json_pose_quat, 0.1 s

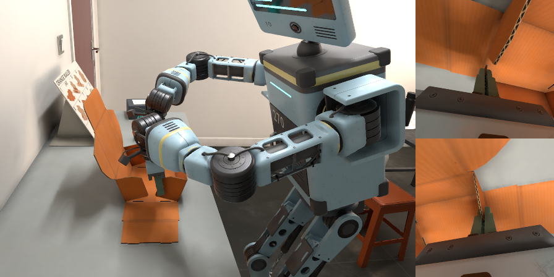R 540 -171 56, 25 0 -97, -2 -100 0, 3. L 492 60 47, -19 -1 -98, 0 -100 1, 3. Base. Camera 545 923 594, -19 -90 -39, -98 17 8
{"right": {"position": [0.540, -0.171, 0.056], "rotation": [0.001, 0.992, -0.009, 0.124], "gripper": 0.003}, "left": {"position": [0.492, 0.060, 0.047], "rotation": [0.006, 0.995, 0.001, -0.095], "gripper": 0.003}, "base": [0.000, 0.000, 0.000]}

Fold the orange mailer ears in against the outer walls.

{"right": {"position": [0.534, -0.169, 0.034], "rotation": [0.000, 0.999, 0.002, 0.043], "gripper": 0.000}, "left": {"position": [0.498, 0.060, 0.031], "rotation": [-0.002, 0.998, 0.006, -0.060], "gripper": 0.000}}
